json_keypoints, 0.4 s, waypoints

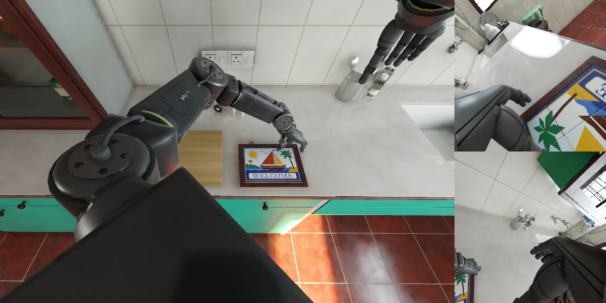R 530 93 467, 0 0 -100, 100 0 0, 81, tips 13 -10 103, 18 89 104, 3 90 105, -11 90 102, -24 88 86. L 596 186 44, -5 5 -100, -75 66 7, 81, tips 12 10 103, 20 -88 104, 5 -91 105, -8 -34 55, -18 -33 50. Base. Head 46 55. Camera 105 53 657, 40 41 -82, 72 -70 0
{"right": {"points": [530.1, 92.8, 587.0, 479.5, 92.7, 467.1, 580.1, 92.6, 466.9], "thumb": [12.5, -10.3, 103.3], "index": [17.8, 89.0, 104.3], "middle": [3.3, 89.6, 105.3], "ring": [-10.6, 89.9, 102.2], "little": [-23.7, 87.8, 85.8]}, "left": {"points": [602.0, 180.0, 164.0, 558.0, 219.2, 48.0, 633.5, 153.2, 40.6], "thumb": [12.2, 10.3, 103.0], "index": [20.0, -88.1, 104.4], "middle": [5.2, -90.7, 105.0], "ring": [-8.4, -33.8, 55.3], "little": [-17.8, -32.8, 49.6]}, "base": [0.0, 0.0, 0.000], "head": [0.802, 0.960]}

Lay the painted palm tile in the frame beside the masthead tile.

{"right": {"points": [529.6, 92.9, 587.2, 479.2, 92.9, 467.2, 579.8, 92.8, 467.1]}, "left": {"points": [564.9, 201.6, 219.4, 525.2, 237.6, 100.8, 599.9, 170.3, 98.0], "thumb": [12.3, 11.0, 103.0], "index": [19.9, -88.7, 104.2], "middle": [5.5, -90.2, 105.2], "little": [-17.6, -32.8, 49.8]}}
